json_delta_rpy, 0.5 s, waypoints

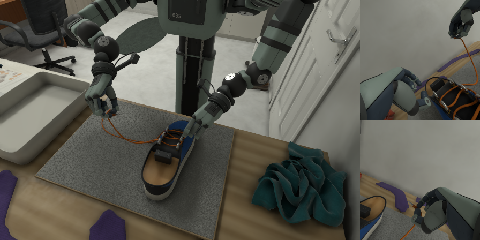R 617 -56 192, 34 48 -81, 94 -16 30, 0, tips 15 32 90, 16 45 92, 6 37 58, -8 35 51. L 575 140 146, 43 -41 -80, -85 10 -51, 7, tips 14 -25 91, 15 -53 92, 5 -36 62, -8 -34 55. Base. Camera 939 224 582, -68 -19 -71, -30 95 3

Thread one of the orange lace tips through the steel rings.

{"right": {"position": {"x": -16.6, "y": 58.5, "z": -81.3}, "rotation": {"roll": -6.4, "pitch": 10.2, "yaw": 3.8}, "thumb": {"thumb_x": 0.1, "thumb_y": 2.4, "thumb_z": -1.1}, "index": {"index_x": -0.1, "index_y": -1.9, "index_z": -1.4}, "middle": {"middle_x": -0.1, "middle_y": -0.1, "middle_z": 0.6}, "ring": {"ring_x": 0.0, "ring_y": -0.5, "ring_z": 0.3}}, "left": {"position": {"x": 12.9, "y": -58.6, "z": -8.9}, "rotation": {"roll": 1.9, "pitch": 4.0, "yaw": 0.5}, "grip": 0.09, "thumb": {"thumb_x": 0.1, "thumb_y": 0.2, "thumb_z": 0.0}, "index": {"index_x": 0.1, "index_y": 0.3, "index_z": -0.1}, "middle": {"middle_x": -0.3, "middle_y": -0.1, "middle_z": 0.3}, "ring": {"ring_x": 0.0, "ring_y": 0.0, "ring_z": 0.1}}}
